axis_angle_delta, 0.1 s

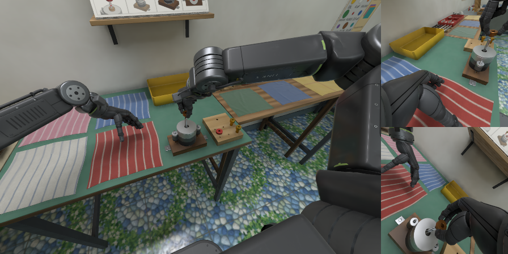R 485 -141 162, 0 0 -100, 99 14 0, 17, tips 13 24 104, 20 53 105, 5 54 105, -9 35 47, -18 35 43. L 536 51 85, -52 -23 -83, -72 63 28, 81, tips 13 10 103, 18 -89 104, 3 -90 105, -11 -90 102, -24 -88 86. Base. Head -20 45. Camera 130 -28 466, 66 -24 -71, -34 -94 0

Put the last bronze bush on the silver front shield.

right position: -0.1 0.2 -0.5; rotation: 0.17 0.20 0.97 0.6; gripper: 0.2; thumb: 0.1 0.9 -0.2; index: -0.1 -0.4 -0.1; middle: 0.0 -0.4 -0.1; ring: 0.0 0.0 0.0; little: 0.0 0.0 0.0
left position: 0.0 0.0 0.0
base: 0.0 0.0 0.0
head: 0.1 -0.1
